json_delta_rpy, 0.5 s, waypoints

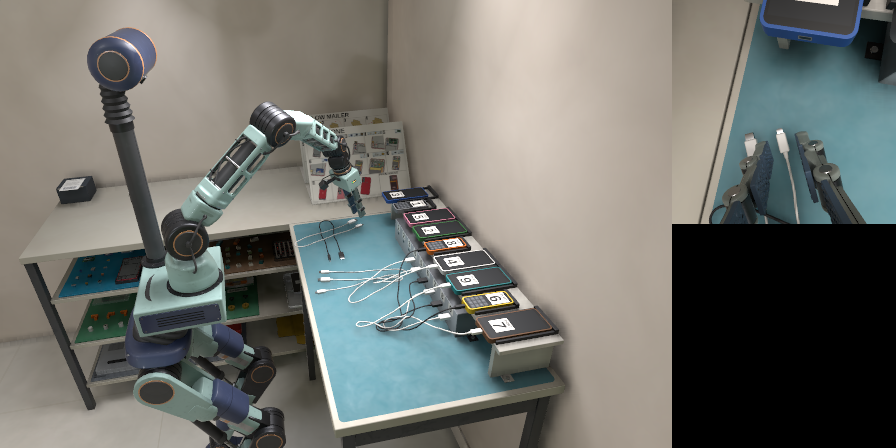R 585 342 78, 31 14 -94, 40 -91 0, 28. Base. Camera 191 -1113 871, 18 85 -49, 97 -23 -4

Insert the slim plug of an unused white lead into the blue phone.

{"arm": {"position": {"x": -0.5, "y": 6.1, "z": -19.4}, "rotation": {"roll": 0.3, "pitch": -0.2, "yaw": 0.5}}}
